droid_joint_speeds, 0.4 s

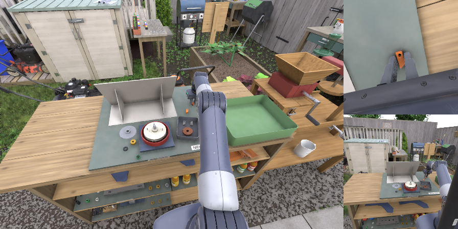R joints 15 76 24 5 66 -17, 766 -177 33, 26 1 -97, 1 -100 0, 17. Torso joints 531. Base. Camera 22 135 690, 70 -15 -70, -22 -98 0

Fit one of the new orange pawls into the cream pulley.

[0.00, -0.03, 0.02, 0.00, 0.01, 0.00, 1.00, 0.000, 0.000, 0.000, 0.000]
